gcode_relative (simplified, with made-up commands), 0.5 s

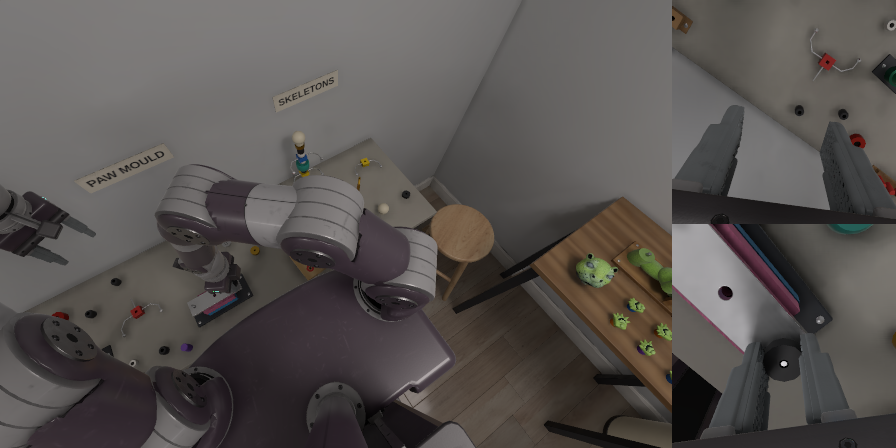R 332 99 78, 1 0 -100, 87 -49 1, 26. L 466 298 338, 1 -1 -100, -48 88 -1, 58. Base. Camera -4 -31 889, 37 -24 -90, -53 -85 0

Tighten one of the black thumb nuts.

T1 G91 G1 X-0.1 Y0.0 Z-0.5 A0.2 B0.3 C0.7 S41.0
